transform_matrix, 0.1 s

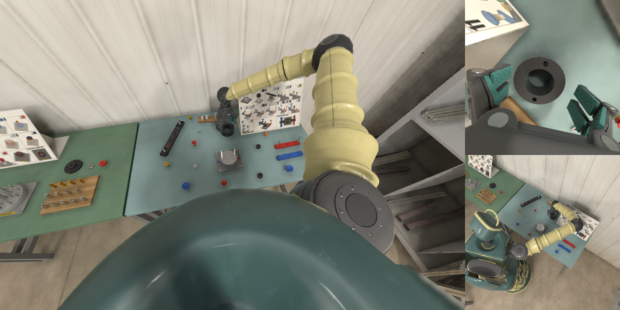R 735 -395 56, 0 0 -100, -16 99 0, 107. Base. Head -33 57. Camera 109 -40 802, 46 -30 -84, -54 -84 0
matrix: -0.988 -0.156 0.004 0.735 -0.156 0.988 0.004 -0.395 -0.004 0.003 -1.000 0.056; gripper: 0.107
base: 0.000 0.000 0.000
head: -0.573 0.988

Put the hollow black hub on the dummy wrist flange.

matrix: -0.988 -0.156 0.003 0.736 -0.156 0.988 0.002 -0.401 -0.003 0.001 -1.000 0.054
head: -0.572 0.988
